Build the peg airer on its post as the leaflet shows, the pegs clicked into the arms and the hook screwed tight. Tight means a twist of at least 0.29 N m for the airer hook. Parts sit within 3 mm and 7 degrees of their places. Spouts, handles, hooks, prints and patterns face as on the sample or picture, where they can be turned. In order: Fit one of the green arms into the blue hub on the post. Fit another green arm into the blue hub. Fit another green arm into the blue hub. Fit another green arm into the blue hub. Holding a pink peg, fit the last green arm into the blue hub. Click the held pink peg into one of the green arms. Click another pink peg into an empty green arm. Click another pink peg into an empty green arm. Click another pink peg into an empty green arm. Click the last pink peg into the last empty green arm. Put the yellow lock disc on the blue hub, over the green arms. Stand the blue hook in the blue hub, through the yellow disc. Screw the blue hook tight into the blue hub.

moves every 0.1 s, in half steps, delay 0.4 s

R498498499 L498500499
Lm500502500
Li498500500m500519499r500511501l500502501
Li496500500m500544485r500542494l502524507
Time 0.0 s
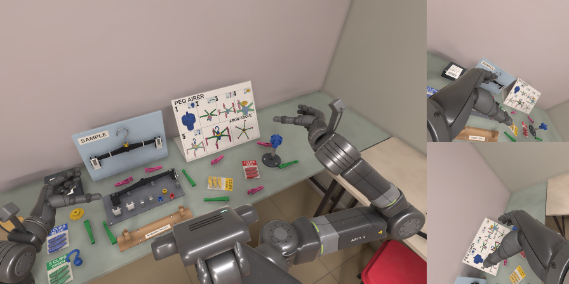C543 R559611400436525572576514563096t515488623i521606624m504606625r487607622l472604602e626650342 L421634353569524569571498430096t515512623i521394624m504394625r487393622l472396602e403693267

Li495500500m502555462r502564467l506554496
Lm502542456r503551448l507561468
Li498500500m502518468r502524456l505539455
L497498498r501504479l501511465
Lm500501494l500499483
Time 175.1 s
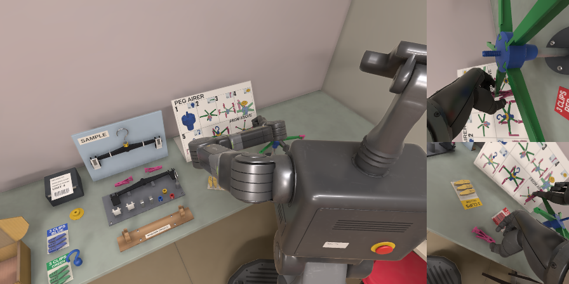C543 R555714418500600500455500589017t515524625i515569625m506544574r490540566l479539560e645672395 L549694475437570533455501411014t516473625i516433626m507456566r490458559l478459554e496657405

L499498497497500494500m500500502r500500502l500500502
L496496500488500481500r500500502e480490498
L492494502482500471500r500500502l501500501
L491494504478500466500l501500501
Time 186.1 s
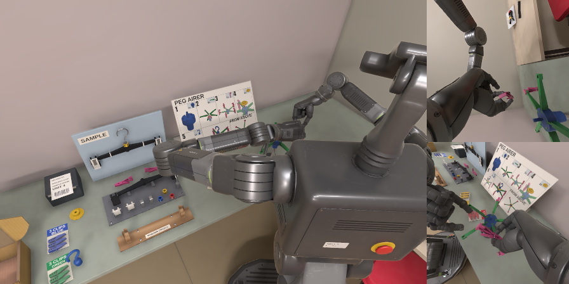C543 R597671461493590458414516549002t515536624i515560626m507545562r490543556l478542551e666641410 L585664442539545580408518535021t515478624i515428626m507457574r490460566l479461559e470648390

hold
hold
L501500498
hold
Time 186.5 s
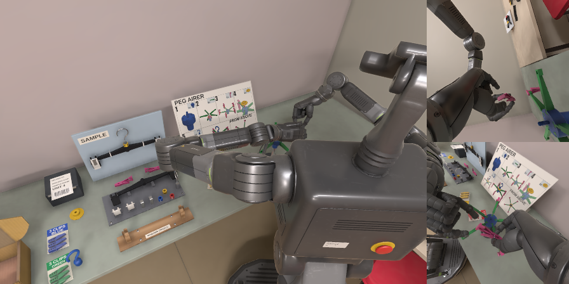C543 R597671461493591458414516549002t515536624i515560626m507545562r490543556l478542551e666641410 L588666445545539580411516542021t515478624i515428626m507457574r490460566l479461559e471646393

hold
hold
hold
R499498497
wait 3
L504502505
Rt502512496 L509506512
L513508517
L513510517
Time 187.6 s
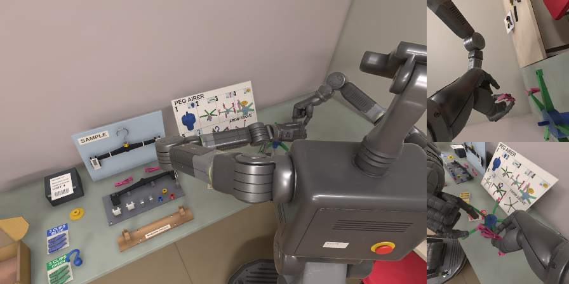C543 R596671461493591458414516549002t515536624i515560626m507545562r490543556l478542551e666641410 L588666445545540580411516542021t515478624i515428626m507457574r490460566l479461559e471646393

L513508517503500499500
L512508519
L511508518
R501498498 L510506515
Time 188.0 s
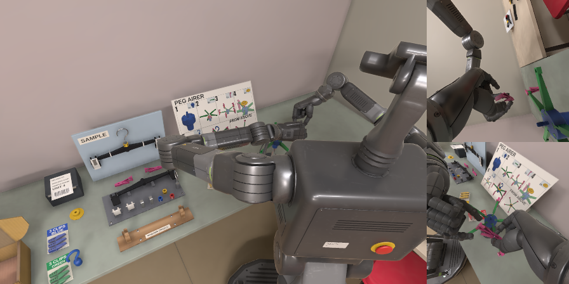C543 R596671461493591458414516549002t516536624i515560626m507545562r490543556l478542551e666641410 L589667447545540580411516542021t515478624i515428626m507457574r490460566l479461559e472646395

L507504511
hold
hold
hold
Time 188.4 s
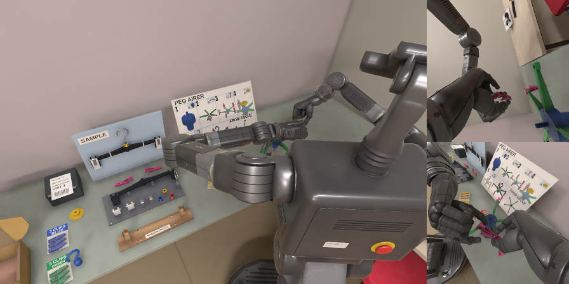C543 R596671461493591458414516549002t516536624i515560626m507545562r490543556l478542551e666641410 L591669451545539580411516542021t515478624i515428626m507457574r490460566l479461559e475647397

Lt500495500i500506500
hold
Li500506500
Lt500496500i501506500
Li501506500
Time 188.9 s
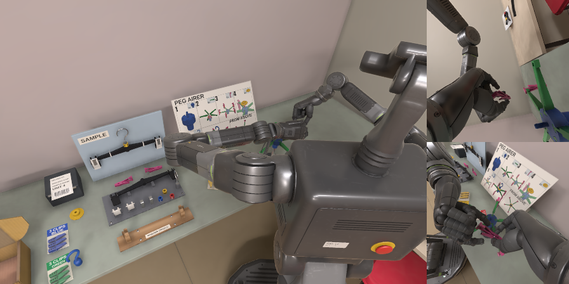C543 R596671461493591458414516549002t516536624i515560626m507545562r490543556l478542551e666641410 L592670453545539580411516542020t515478624i515428626m507457574r490460566l479461559e476647398

Lt500496500i501506500
Lt500501500i500506500
Lt500497499i500504498
Lt501492498i501508497m500500497r500499498l500500498
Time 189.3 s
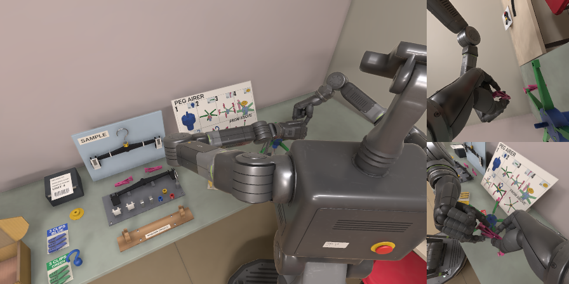C543 R596671461493591458414516549002t516536624i515560626m507545562r490543556l478542551e666641410 L592670453545539580411516542012t515473624i515435626m507457574r490460566l479461559e476647398

Lt501486497i502510496r500500497l501500497
Lt501487497m500500497
Lm500500497r500500497l501499497
Li502511497m500500497r500500497
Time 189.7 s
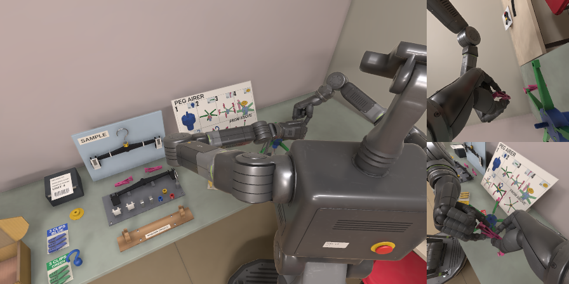C543 R596671461493591458414516549002t516536624i515561626m507545562r490543556l478542551e666641410 L592670453545539580411516542010t515473624i515440626m507457574r490460566l479461559e476647398

Lm500500497l500500498
Lm500500497r500500497l500500498
hold
Li501511496m500500497r499499497l500499498
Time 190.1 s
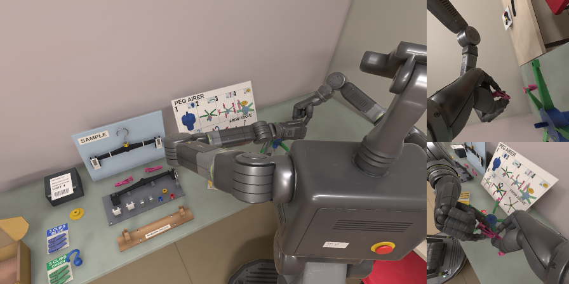C543 R596671461493591458414516549002t516536624i515560626m507545562r490543556l478542551e666641410 L592670453545539580411516542008t515471624i516440625m507456570r491460562l479460555e476647398

Rt499512496
Lm500500497
Rt500509497i502490497 Lt502486496i502513495m500499498r500499499l500499499
Rt500503499i500497499 Lt502477492i503522491r500498499
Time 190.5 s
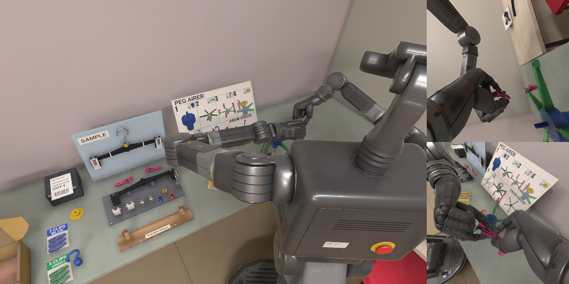C543 R596671461493591458414516549002t516536624i515560626m507545562r490543556l478542551e666642410 L592670453545539580411516542008t515471624i516440626m507456567r491460559l479460553e476647398

Rt501499500i500501500 Lt503472489i505526488
Rt500499500
Rt500498500i500502500 Li505527488
Rt500498500i500502500 Lm500500499
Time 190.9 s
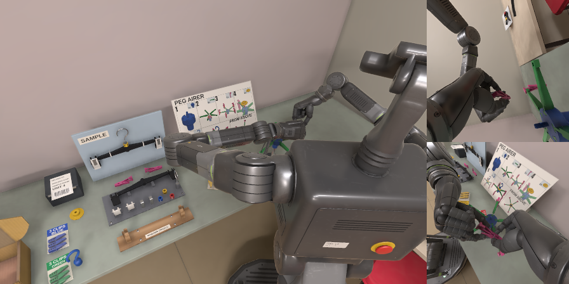C543 R596671461493591458414516549003t516536624i516561626m507545562r490543556l478542551e666642410 L592670453545539580411516542008t515471624i516440625m507456564r490459557l478459552e476647398

Rt500494500i499505500m500500502r500499501l500499501 Lr500499499
Rt499493500i499506499m500497504r500499502l501497503
Ri500504499m500500505r500498506l501497504
Rm500500505r500499504l501499505
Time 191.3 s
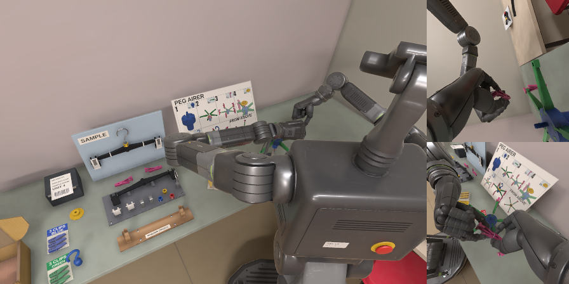C543 R596671461493591458414516549006t516533625i515563626m507545562r490543556l478542551e666641410 L592670453545539580411516542007t515469624i516440625m507455563r490457556l478458551e476647398

Ri500499500m500500504r500499506l500500504
Ri500499500m500500502r500499505l500500502
Rm499500502r500498503l500500502
Rm499500502r500500502
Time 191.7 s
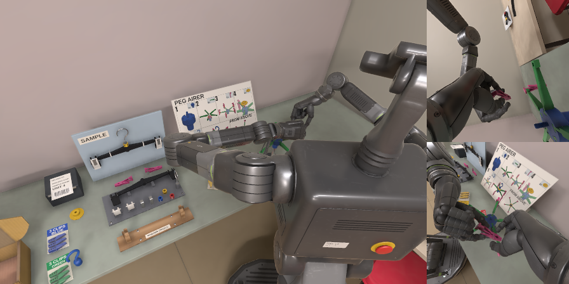C543 R597671461493591458414516549015t515527625i515568625m507544567r490541560l479539554e666641410 L592670453545539580411516542006t515469624i517440625m507455563r490457556l478458551e476647398

R501496498r500500501l500500502
R502490501m500500502
R501480505m500500502l501500501 L502498497499498502500
R503468511m500500502 L503494495494494503500
R504462514m500500502 L509488489489488507500
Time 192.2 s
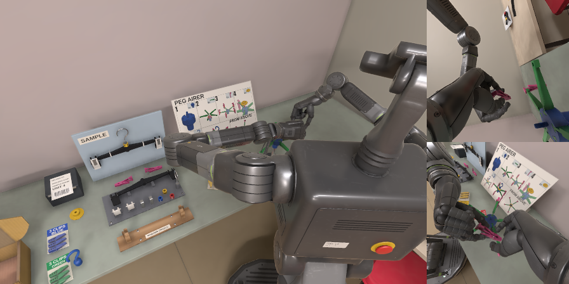C543 R596671461493591458414516549015t515526625i515568625m506544570r490540565l478539558e666641410 L592670453545539580411516542006t515469624i517440625m507455563r490457556l478458551e476647398

R504472509m500500502 L517488471481482512500
R501486503 L528492452475478515500
L535498435472476516500t505474490
L540504426473474514500
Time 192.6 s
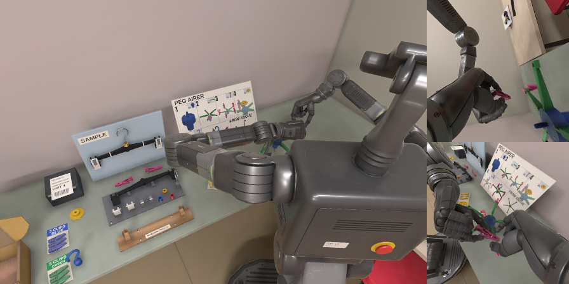C543 R597668463493591458414516549015t515526625i515568625m506544572r490540566l479539559e665640411 L592670452543540581410516541006t515469624i517440625m507455563r490457556l478458551e477647398

L538512423471474513500
L536516422471474511500
L529520427471474511500
L523526432469474510500
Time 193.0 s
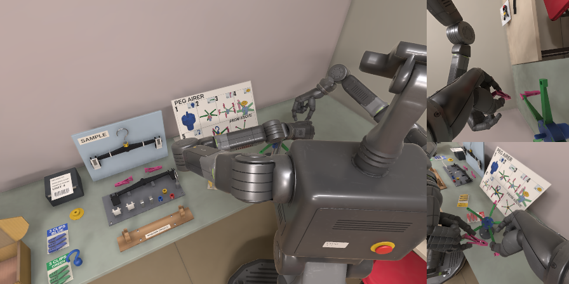C543 R597665464493591458414516549015t515526625i515568625m506543574r490540566l479539559e664637412 L596669445529556578404513526006t515469624i517440625m507455563r490457556l478458551e484655400

L512528447468474507500
L504530461466476506500
L492530482467476504500
L483530497467476502500
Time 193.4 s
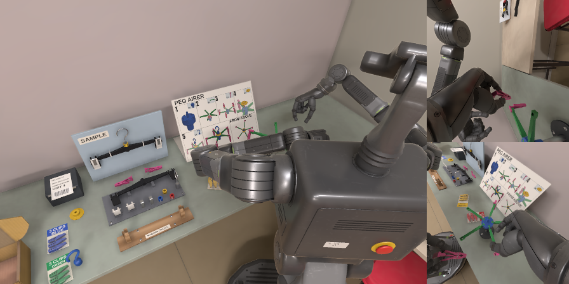C543 R597665464493591458414516549015t515526625i515568625m506543574r490540566l479539559e664637412 L603673430511572569401509507007t516469624i517440625m507455563r490457556l478458551e500664402

L471528513466476499500
L464526526467476497500
L460522537468476495500
L459520543466476494500
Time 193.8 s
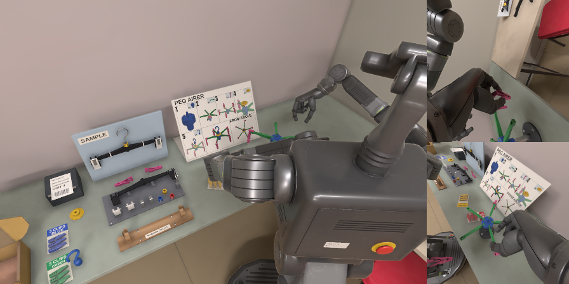C543 R597665464493591458414516549015t515526625i515568625m506543574r490540566l479539559e664637412 L604679421498586552401505489007t516469624i517440625m507455563r490457556l478458551e510669400

L461516544467476493500
L465514540468476491500
L477510528474480489500
L487506515480486491500
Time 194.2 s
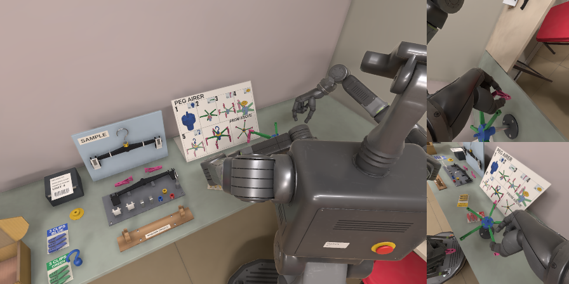C543 R597665464493591458414516549015t515526625i515568625m506543574r490540566l479539559e664637412 L598685425493595530404502472007t516469624i517440625m507455563r490457556l478458551e507671398

L494502506489492496500
hold
hold
hold
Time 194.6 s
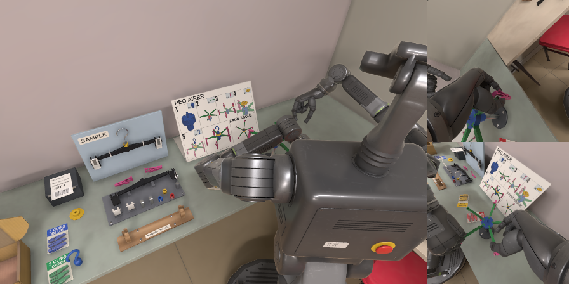C543 R597665464493591458414516549015t515526625i515568625m506543574r490540566l479539559e664637412 L591689432496600508410500457007t516469624i517440625m507455563r490457556l478458551e503671396

L501500498500498500500t505465483i506536480
L500504500500496500500t505462481i507538478
L501510503499494502500t505461481i507539478
L501510503
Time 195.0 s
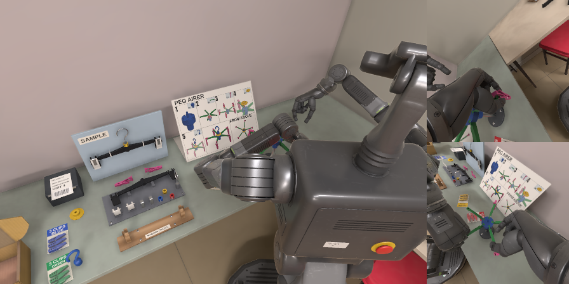C543 R597665464493591458414516549015t515526625i515568625m506543574r490540566l479539559e664637412 L590689433498600503411500454007t516469624i517440625m507455563r490457556l478458551e502671396

L500510500
L499510497
L499512497t505463481i509540476
L499512497
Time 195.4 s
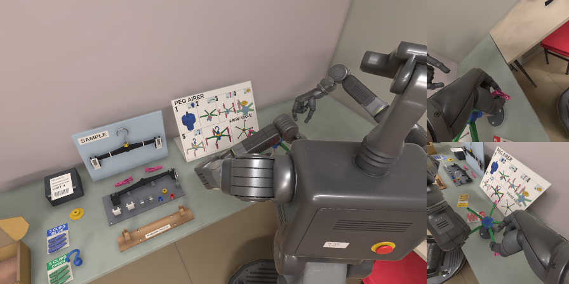C543 R597665464493591458414516549015t515526625i515568625m506543574r490540566l479539559e664637412 L590690433498600503413499452006t516468624i516440625m507455562r490457556l478458551e503671395

L498510499
L498510499
L500510500
L499512497
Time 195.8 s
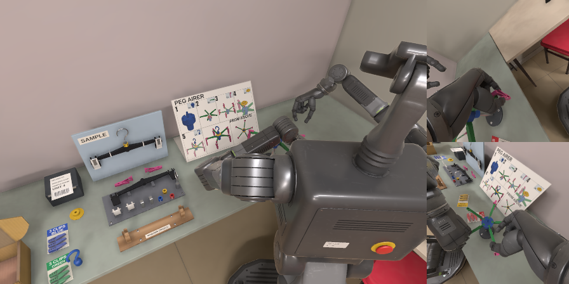C543 R597665464493591458414516549015t515526625i515568625m506543574r490540566l479539559e664637412 L591693433497600502413499451005t517468624i515439626m507455562r490457556l478458551e503672395

L499512497
L498512499
L498514499500498500500t504463482
L498518499
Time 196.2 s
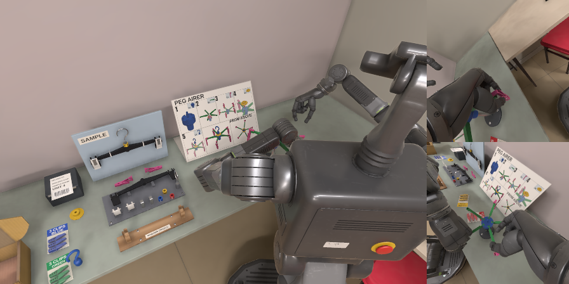C543 R597665464493591458414516549015t515526625i515568625m506543574r490540566l479539559e664637412 L591695434497600502413499451005t517468624i515439625m507455562r490457556l478458551e503673394

L499520497
L497524498
L497528498t503462481i508539478
L497532498
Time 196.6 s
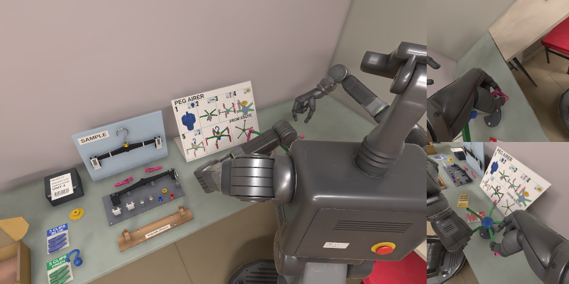C543 R597665464493591458414516549015t515526625i515568625m506543574r490540566l479539559e664637412 L591697434498600503413500450005t517468624i516440625m507455562r490457556l478458551e502674393

L498498499499500502500
hold
hold
hold
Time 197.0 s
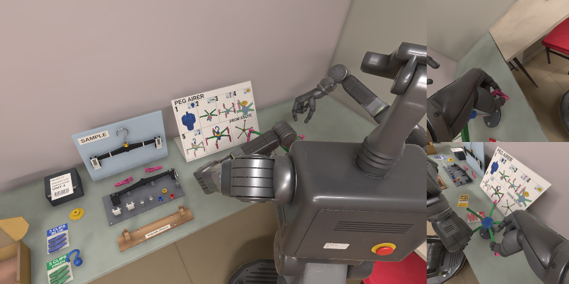C543 R597665464493591458414516549015t515526625i515568625m506543574r490540566l479539559e664637412 L591697434499600504413501450005t517468624i516440625m507455562r490457556l478458551e502674392

hold
hold
L498498496t502480493i504522491
Lt501500500i500501500
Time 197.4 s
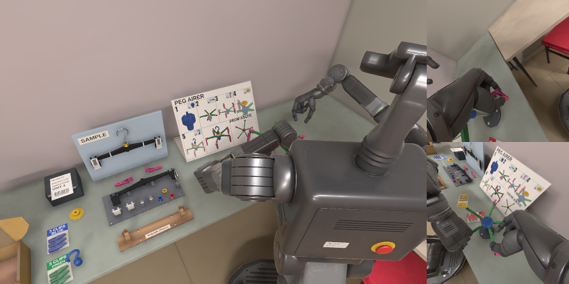C543 R597665464493590458414516549015t515526625i515568625m506543574r490540566l479539559e664638412 L591697434498600503413499450005t517468624i516439626m507455562r490457556l478458551e502674393

Lt500501500i499499500
Lt500501500i499498500
Lt499501499i499499499
Lt500502500i500498500
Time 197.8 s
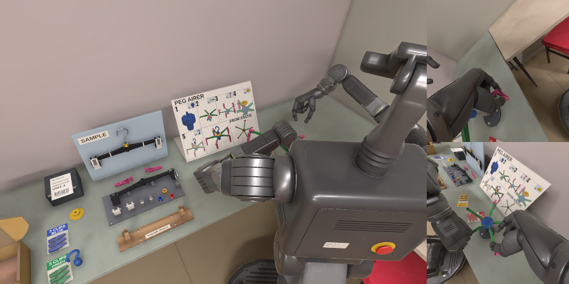C543 R597665464493591458414516549015t515526625i515568625m506543574r490540566l479539559e664637412 L590697434498600503413500450006t517468624i517439626m507455562r490457556l478458551e502674393

Lt499508500i499492499m500501504r500502504l500501501
Lt499506501i500493500r500501503l500502505
Lm499501509r500502507l500501504
Li500499500r500500504l500501503
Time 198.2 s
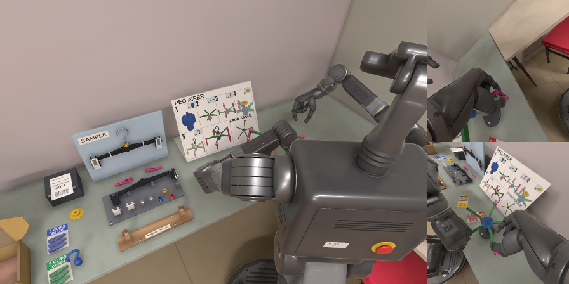C543 R597665464493591458414516549015t515526625i515568625m506543574r490540566l479539559e664637412 L590697434498600503413499450010t517470624i516436626m507455562r490457556l478458551e502674392

Lt499500500m500500506r500500504l500500502
Lr500500502
L501494498m500499503r500500502l501500502
L501486498m500499503
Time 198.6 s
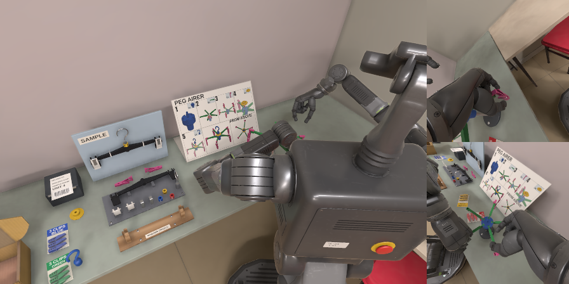C543 R597665464493591458414516549015t515526625i515568625m506543574r490540566l479539559e664637412 L590697434498600503413499450019t516477624i515429625m506457569r490459561l478460555e502674392

L501468498m500499503r500501502l500500502
L499448497l500500502
L495432497t500498500i500502500m500500499
L484426495t501491498i501509498m500500497r500500499l501500500
